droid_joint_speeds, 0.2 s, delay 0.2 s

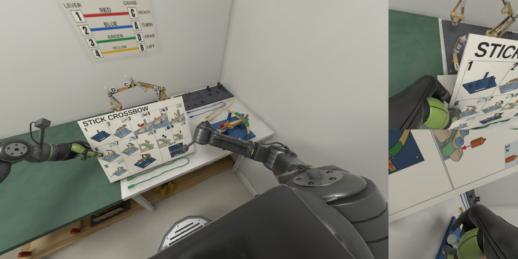R joints 29 39 -49 110 -1 -93 34, 478 -288 55, -1 -56 -83, 100 0 -1, 18, tips 15 24 124, 15 70 126, 6 43 74, -10 40 66, -21 39 59. L joints 54 55 -57 85 96 -62 47, 517 216 145, -32 -73 -61, -87 -4 50, 0, tips 16 -38 124, 17 -50 125, 6 -45 63, -10 -43 56, -22 -42 51. Torso joints 460. Base. Head -24 49. Camera 94 -31 626, 60 -27 -75, -41 -91 0

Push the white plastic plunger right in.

[-0.10, 0.13, 0.04, 0.12, 0.02, 0.02, 0.03, 0.81, 0.000, 0.000, 0.000, 0.000, 0.000, 0.000, 0.000, 0.000, 0.000, 0.000, 0.000, 0.000, 0.000, 0.000, 0.000, 0.00, 0.00, 0.00, 0.00, 0.00, 0.00, 0.00, 1.00, 0.000, 0.000, 0.000, 0.000, 0.000, 0.000, 0.000, 0.000, 0.000, 0.000, 0.000, 0.000, 0.000, 0.000, 0.000, 0.000, 0.000, 0.000, 0.00, 0.00, 0.00]
